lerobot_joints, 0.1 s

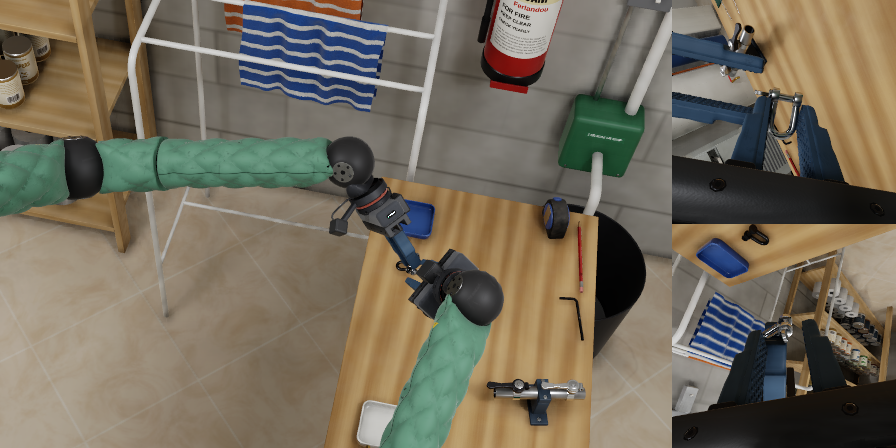R joints 47 28 -36 85 -99 78 100, 914 -115 195, 14 70 -70, -89 -22 -40, 30. L joints 54 19 -50 82 74 -64 39, 923 -76 186, 20 -71 -67, 14 70 -70, 23. Torso joints 777. Camera 183 -776 1619, 38 47 -80, 83 -56 6
{"right_j1.pos": 47.4, "right_j2.pos": 28.3, "right_j3.pos": -36.3, "right_j4.pos": 85.0, "right_j5.pos": -99.3, "right_j6.pos": 77.7, "right_j7.pos": 100.4, "right_grip.pos": 27, "left_j1.pos": 53.6, "left_j2.pos": 19.2, "left_j3.pos": -50.2, "left_j4.pos": 82.1, "left_j5.pos": 74.3, "left_j6.pos": -64.5, "left_j7.pos": 39.0, "left_grip.pos": 21, "t1.pos": 777.1}

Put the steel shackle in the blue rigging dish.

{"right_j1.pos": 47.5, "right_j2.pos": 28.6, "right_j3.pos": -36.2, "right_j4.pos": 85.1, "right_j5.pos": -99.0, "right_j6.pos": 77.9, "right_j7.pos": 100.5, "right_grip.pos": 27, "left_j1.pos": 53.6, "left_j2.pos": 19.2, "left_j3.pos": -50.2, "left_j4.pos": 82.1, "left_j5.pos": 74.3, "left_j6.pos": -64.5, "left_j7.pos": 39.0, "left_grip.pos": 0, "t1.pos": 777.2}
